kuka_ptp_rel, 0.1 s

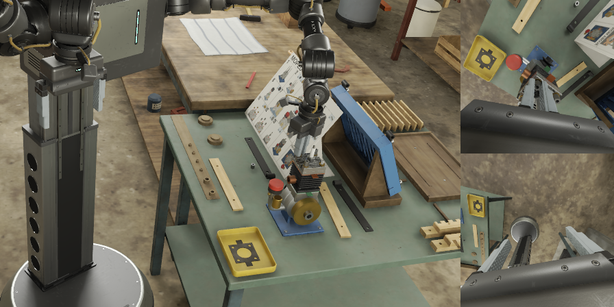R joints -29 146 46 97 -83 46 136, 477 -352 1391, 0 0 -100, 0 -100 0, 110. L joints 105 45 -126 94 -64 9 -43, 535 393 1047, 0 0 -100, 0 100 0, 12. Torso joints 888. Base. Camera 1392 -956 2086, -52 63 -57, 69 71 15

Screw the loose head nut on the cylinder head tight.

R: PTP_REL {A1 -0.03, A2 -0.08, A3 0.05, A4 0.14, A5 0.06, A6 -0.09, A7 0.14}
L: PTP_REL {A1 -1.01, A2 0.45, A3 1.87, A4 -0.21, A5 -1.29, A6 -0.66, A7 -12.86}
L: GRIP(0.0)
